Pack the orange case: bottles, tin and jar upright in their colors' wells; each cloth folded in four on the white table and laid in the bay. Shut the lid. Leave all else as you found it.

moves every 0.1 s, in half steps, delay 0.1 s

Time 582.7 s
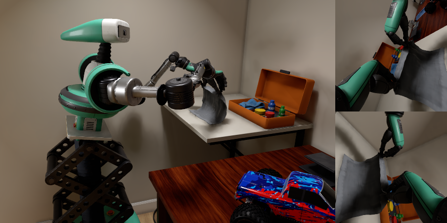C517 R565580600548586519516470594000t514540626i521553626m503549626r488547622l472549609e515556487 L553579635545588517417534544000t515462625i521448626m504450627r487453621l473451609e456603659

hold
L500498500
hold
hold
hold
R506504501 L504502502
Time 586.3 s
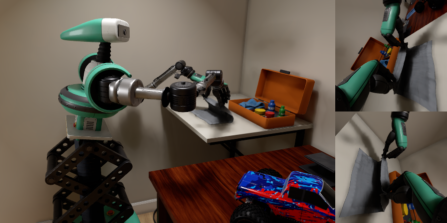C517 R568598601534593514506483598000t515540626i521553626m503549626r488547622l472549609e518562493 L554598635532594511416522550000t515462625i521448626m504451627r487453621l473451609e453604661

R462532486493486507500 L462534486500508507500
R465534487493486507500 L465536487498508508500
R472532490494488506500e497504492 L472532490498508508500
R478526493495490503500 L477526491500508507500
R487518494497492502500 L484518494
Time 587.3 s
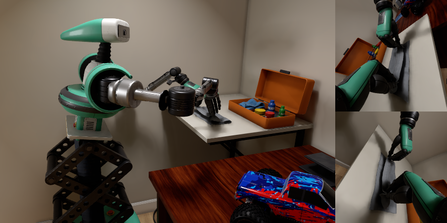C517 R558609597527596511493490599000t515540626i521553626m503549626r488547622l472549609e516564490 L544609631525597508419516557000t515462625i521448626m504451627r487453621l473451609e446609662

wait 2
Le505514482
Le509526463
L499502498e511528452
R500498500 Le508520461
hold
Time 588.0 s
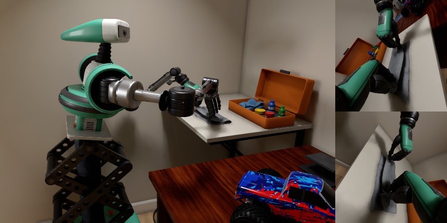C517 R558609597527596511493490599000t515540626i521553626m503549626r488547622l472549609e517564490 L544608631525596508419516557000t515462625i521448626m504451627r487453621l473451609e447613656

hold
hold
R496502498500498500500 L496502498501502502500
R491506497498496501500 L492504495503504501500
R485512495498492504500 L487510494503508501500
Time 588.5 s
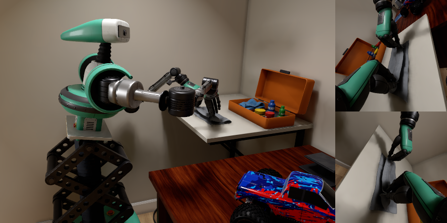C517 R557609597527596511492490599000t515540626i521553626m503549626r488547622l472549609e516565490 L543609631525596509420515558000t515462625i521448626m504451627r487453621l473451609e447615654

R482518495496490505500 L482516495502510503500
R484520494496490505500 L482522495501510504500
R487520494496490505500 L487522494499508506500
R490516495496492505500 L492516495499504506500
R494512499 L494510499499502506500
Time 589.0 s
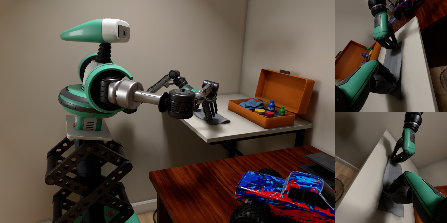C517 R554614596522597510484493598000t515540626i521553626m503549626r488547622l472549609e516567490 L540614629522597508424512564000t515462625i521448626m504451627r487453621l473451609e445616655

R497504499498498501500 L497506499499502503500
hold
R500498500
L500498500
Rt501514495 Lt501487496m500505497
Rt501507497i499497498m501502498r499505500l499505501 Lt501493497i500502499m500499498r500494501l499495501
R502500499t501495499i500507500m501511499r499513500l499513501 L499498503t500505499i500491500m500489499r499486501l498486501
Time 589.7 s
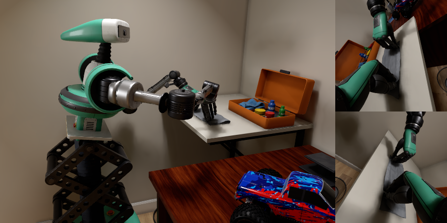C517 R553615595521597510482494598000t515540626i521553626m503549626r488547622l472549609e516567490 L539615629521598507424511564000t515462625i521448626m503451626r487453621l473451609e445616655

R502500496t500487499i500512499m501518499r499520500l500519500 L499498506t500512499i499490499m501482499r500483501l499479501
R504498495t501484499i500515499m500516500r500517501 L499498506500498500500t500514500i499484500r501489500l500487500
R505498492t500488500i500510500r501509500l501507499 L497498507i500489500m500490500r501491499l501495499
R503496491t500495500m500503500r501504499l501505499 L497496509t500504500r500494499l501497499
R502496492 L497496507m500499500r500495500
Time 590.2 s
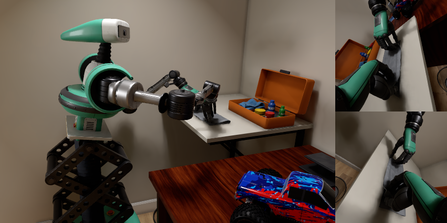C517 R554615594521597510482494598028t515525624i521569626m504569625r488568622l472568609e516567489 L539614631520598507424511564028t515475624i521432626m504432625r487433621l472433610e444616655

R501496494 L499496506
R501496497 L498496504
hold
R500498500 L498498501
hold
hold
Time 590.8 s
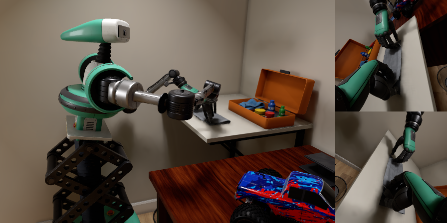C517 R554614593521597510482494598029t515525625i521569626m504568625r488569621l473571609e516567489 L539614632520598507424511564028t515475624i521432626m504432625r488431622l472430610e444616656

hold
R499492498 L500492500499496498500
R501484497500502500500 L501484502497492499500
R501476494 L502476503497488499500
R500472493500502500500e498484494 L503472505497484499500
R502468489501502502500e496482491 L504472507494478499500
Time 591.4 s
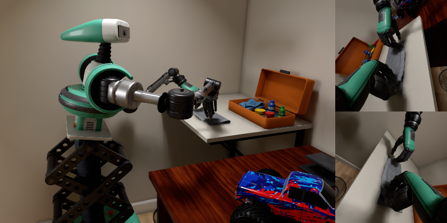C517 R555611592521597509483494598028t515525625i521569626m504568625r488569621l473571609e516566488 L539610633521598507420513558028t515475624i521432626m504432625r488431622l472430610e445615656

R507466481502504503500 L506476506494474499500
R511466473506506506500 L507480507494472499500
R514470470509506506500 L507484507494472499500
R518474462510506508500 L508486509494472499500
R520478458508506509500 L508490509494472502500e511502483
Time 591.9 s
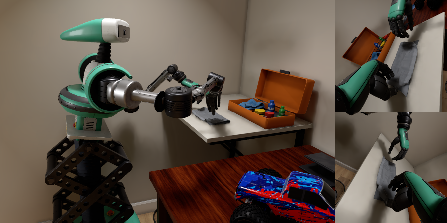C517 R558602585517598514489488599028t515525625i521569626m504568625r488569621l473571609e513564483 L541604635520598506407517534028t515475624i521432626m504432625r488431622l472430610e447615654

R521480455507506507500 L507492507494472502500
R521482452509506506500 L509492506496470501500
R520482454510506508500 L509494506496470501500
R521486455510506508500 L509496506496472501500e507494503
R522488457507506507500 L507498507498472504500e508486516
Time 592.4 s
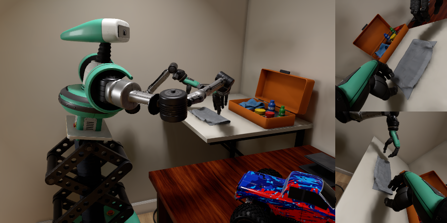C517 R563597574511597521495480598028t515525625i521569626m504568625r488569621l473571609e509564477 L543603637517598506402517509028t515475624i521432626m504432625r488431622l472430610e450615651

R520488458506506506500 L507500507500472507500e515484509
R519488456507504507500 L508500505500472507500e519484497
R519488456509504506500 L508500502501472509500e520480501
R519490456509506506500 L508498502503472508500e520476508
R519492456506506506500 L508502505501472509500
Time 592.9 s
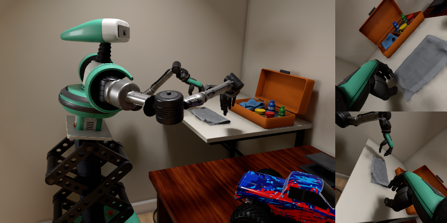C517 R569594563507596527501472596028t515525625i521569626m504568625r488569621l473571609e506565472 L545603638509599509402511483028t515475624i521432626m504432625r488431622l472430610e454610652

R519492456506504506500 L508502505500472507500e521478503
R519494456507504507500 L507502503500474507500e518472510
R515496461506504506500 L505502504502476506500e515474509
R514496470505504504500 L506502501501482504500
R508498480 L503502501499488503500e510486505
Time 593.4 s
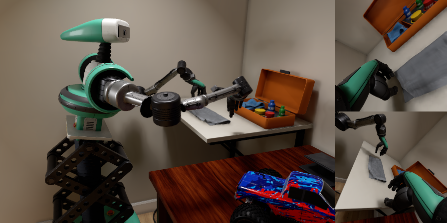C517 R574593552503594533507467594028t515525625i521569626m504568625r488569621l473571609e504565470 L547604639501599510408505460028t515475624i521432626m504432625r488431622l472430610e459604654

R506498487501502502500 L503500501499492503500
hold
hold
R498500501
hold
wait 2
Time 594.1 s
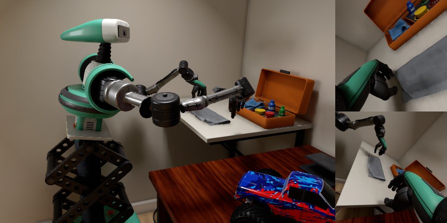C517 R575593550502594534508466594028t515525625i521569626m504568625r488569621l473571609e503565469 L547604639498599510410503456028t515475624i521432626m504432625r488431622l472430610e460602654

R495502510499498498500t500495500i500505500m500505500r500505500l500505500 L500502500i500501500r500501500
R489504524498496497500t500492500i500508500m500508500r500508500l500508500 L501504502500498500500
R483506540494494494500t500493500 L502506503
R479508552491492494500e512492514 L502508503500496500500
R472512564487488492500 L505512504500494500500
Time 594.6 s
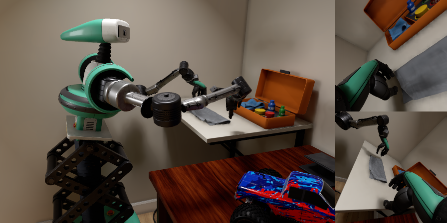C517 R572594556504595531504469595043t515518625i521576626m504576625r488576621l473578609e504566470 L548605640498599510411503455028t515475624i521432626m504432625r488432622l472430610e460602654

R469514573485486488500 L505514504502494499500
R468518576483486489500 L505518504500496500500
R469518573482486488500 L505516504500494500500
R470518567478486488500e527488542 L505516504500494500500
R471518562472486490500e531480551 L504516502500494500500
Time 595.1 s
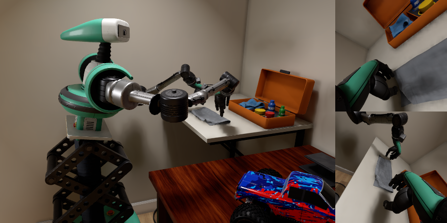C517 R563599576511598515488487598044t515517625i521577626m504576625r488577621l473579609e512564480 L549610641498599510414503450028t515475624i521433626m504432625r488432622l472430610e460603653

R472518559470488491500 L501516502
R473522558470488491500 L501516502
R477528556473488491500 L502514503
R479536552477490494500 L502514503e494500506
R483542540485494495500 L501514502
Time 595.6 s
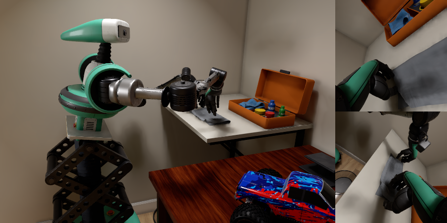C517 R557607590518598491477514596044t515517625i521577626m504576625r488577621l473579609e519560497 L550614641497599510414503448028t515475624i521433626m504432625r488432622l472430610e459604653

R489542524 L500510500
R495536510 L500508500
R499524503
R500510500 L500502500
hold
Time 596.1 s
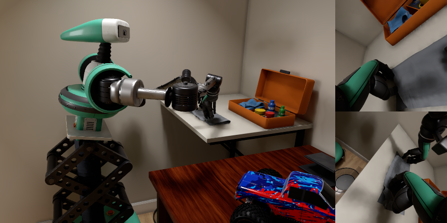C517 R555615594519597489476516596044t515517625i521577626m504576625r488577621l473579609e520563500 L550616642498599510414503448028t515475624i521433626m504432625r488432622l472430610e458605653

hold
hold
R499500498
L500502500
L500504500
L498506501
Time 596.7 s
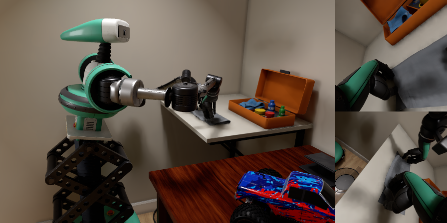C517 R555615593520597489476516596044t515517625i521577626m504576625r488577621l473579609e520563500 L550617642498599510414503448028t515475624i521433626m504432625r488432622l472430610e458605653

L498506501
hold
L498506501
Lt500499500i500499500
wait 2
R501500497
R503500491
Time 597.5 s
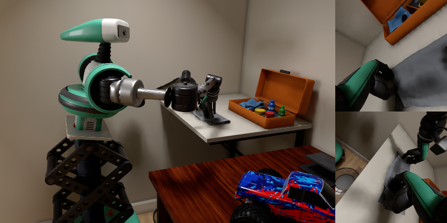C517 R555615593520597489476516596044t515517625i521577626m504576625r488577621l473579609e520563500 L550617642498599510414504449028t515474624i521432625m504432625r488432622l472430610e458605653

R505500485
R506502480
R507502471e494494480
R509500466498500501500
R509500463 Lt501500501
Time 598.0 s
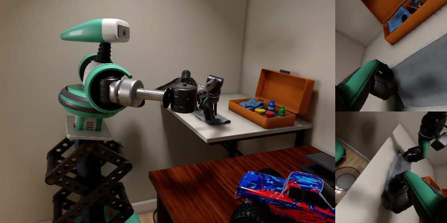C517 R556615589520597489476516596044t515517625i521577626m504576625r488577621l473579609e519563496 L550617642498599510414504449027t515474624i521432625m504432625r488432622l472430610e458605653

R509502463
R509500463
R510498465
R510492467
R510486472
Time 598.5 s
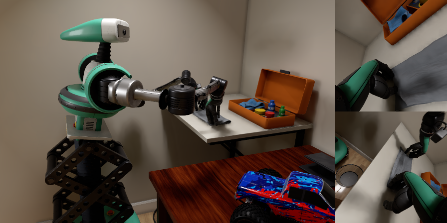C517 R559615578519597488476516596044t515517625i521577626m504576625r488577621l473579609e516563489 L550617642498599510414503449027t515474625i521432625m504432625r488432622l472430610e458605653

R509482477
R508482483 Lt500500499
R505484490
R504490495
hold
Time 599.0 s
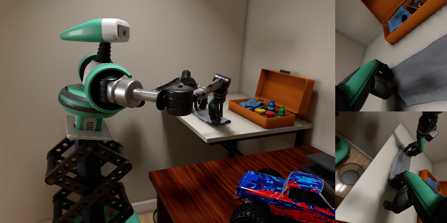C517 R561611573519597488476516596044t515517625i521577626m504576625r488577621l473579609e515562486 L550617642498599510414503449027t515474624i521432625m504432625r488432622l472430610e458605653

R500498500
Lt501500500
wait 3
L498508501502500499500
hold
hold
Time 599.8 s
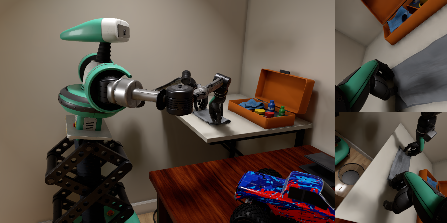C517 R561610573519597488476517596044t515517625i521577626m504576625r488577621l473579609e515562486 L550617642499599511414505449028t515474624i521432625m504432625r488432622l472430610e457606653

hold
hold
Lt500500501
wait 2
Lt500501500
Lt500497500i500503500m500503500r500503500l500503500
Lt500494500i500505500m500505500r500505500l500505500
Lm500505500r500505500l500505500
Lt500494500i500506500m500505500r500505500l500506500
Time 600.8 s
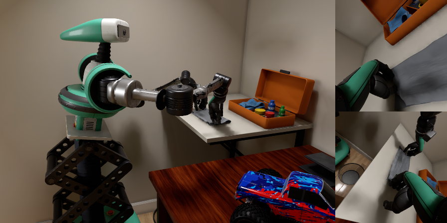C517 R561610573519597488476517596044t515517625i521577626m504576625r488577621l473579609e515562486 L550617642499599511414505449022t515471625i521434626m504435625r488436622l472433610e457605653

L501506502t501494500i500506500m500505500r500505500l500506500
Lt501494500i500506500m500505500r500505500l500506500
L498508501t501493500i500507500m500505500r500505500l501506500
L498508501t500493499i500507499m500505500r500505500l501506500
Lt500493499i500508499m500505500r500505500l500506500
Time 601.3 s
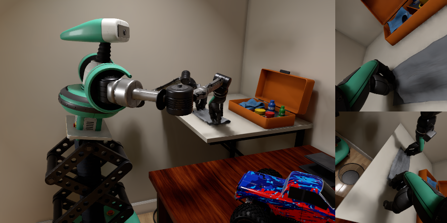C517 R561610573519597488476517596044t515517625i521577626m504576625r488577621l473579609e515562486 L550617642499599511414505449008t515464625i521440626m504443625r488443622l472442610e457605653

L498508501501500502500t500493499m500505500r500505500l500506499
Lt500494500i500502500m500505500r500505500l500506499
Lt500494500i500501499m500506500r500506500
Lt500493499m500506500
Lt500495498i500506498m500501499
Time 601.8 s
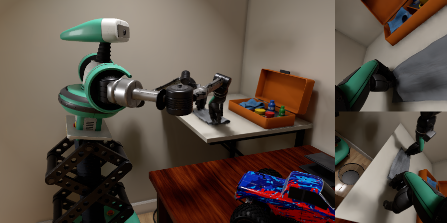C517 R561610573519597488476517596044t515517625i521577626m504576625r488577621l473579609e515562486 L550617642500599511414505449000t515458626i521443626m504450626r487451622l472451609e457605653

Lt501490497i499511498m500503498
Lt501487496i499513498m500503498
hold
hold
Lt501485496i499511497m501504499
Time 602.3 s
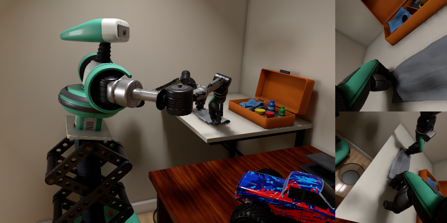C517 R561610573519597488476517596044t515517625i521577626m504576625r488577621l473579609e515562486 L550617642500599511414505449000t514458626i521446627m503452625r487453622l472451609e457605653

hold
hold
hold
hold
L500508500
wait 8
R503496498503500501500 L499504498
R506494494506502501500 L501500497502502499500
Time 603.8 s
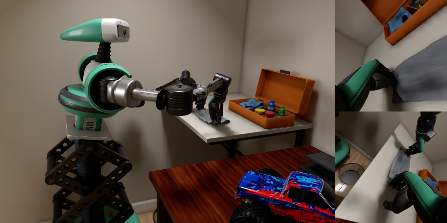C517 R561610573519597489476516596044t515517624i521577626m504576625r488577621l473579609e515562486 L550617642499599511414505449000t514457626i521445627m504452626r487453622l472451609e458605653

R507490488508504502500 L501494494
R506486484511506502500 L501488494504502499500
R510480479515506505500 L502480492506504498500
R514476474518508505500 L502476489507506496500
R516476473519510507500 L504474488507506496500
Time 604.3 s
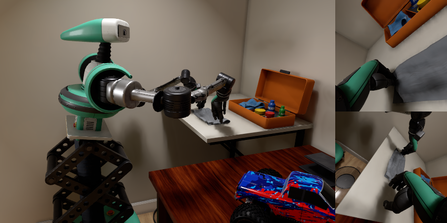C517 R564606569516599498480506598044t515517624i521577626m504576625r488577621l473579609e513563482 L551614640501599515413508451000t514457626i521445627m504452626r487453622l472451609e458605653

R515478471519510507500 L504476488508506497500
R515478471519508504500 L503476486506504498500
R515478471519508504500 L505476485506504498500
R516480470519510507500e486496478 L505476485508504497500e513484501
R518480469517512508500 L505476485509504499500e513480506
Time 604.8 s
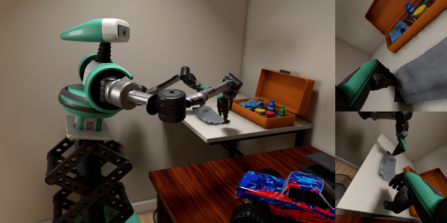C517 R568600561511598516490485598044t515517625i521577626m504576625r488577621l473579609e507564474 L552607637505597522411514456000t514457626i521445627m504452626r488453622l472451609e461601653

R516480470515512509500 L505478485509504499500e515478505
R515482469515510509500 L506478484507504500500e514478503
R517482467515510509500 L507478481506504498500e515480497
R518482469515512509500 L507478481506504498500
R516486473513510508500 L505482485506502498500
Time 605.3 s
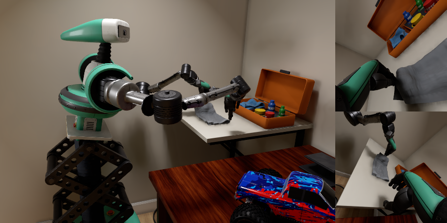C517 R573595554505596529502471596044t515517625i521577626m504576625r488577621l473579609e504564470 L554601632507596529410518461000t514457626i521445627m504452626r487453622l472451609e465596653

R512488478510508508500 L504488488506502498500
R507492486506504506500 L503492491504502499500
R505496492504502502500 L501494494
R502498496503502501500
hold
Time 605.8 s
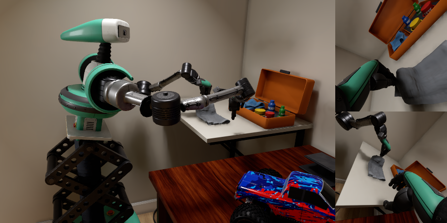C517 R575593550502594534507466594044t515517625i521577626m504576625r488577621l473579609e503564469 L555599630507595532410520462000t514457626i521445627m504452626r487453622l472451609e467595651

hold
L500500500
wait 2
L503494493503502501500
L505488485506504498500
L506484477511506498500
L509482470513508498500
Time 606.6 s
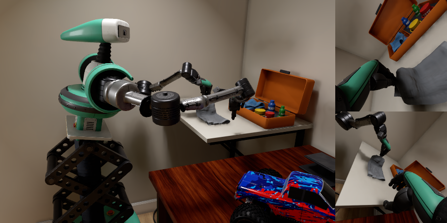C517 R575593550502594535508465593044t515517625i521577626m504576625r488577621l473579609e503564469 L555598629508594533409521464000t514457626i521445627m504452626r487453622l472451609e468594651

L514484460516510499500
L518490450520510501500
L520494444523510502500
L522500442523512502500
L520510444523512502500
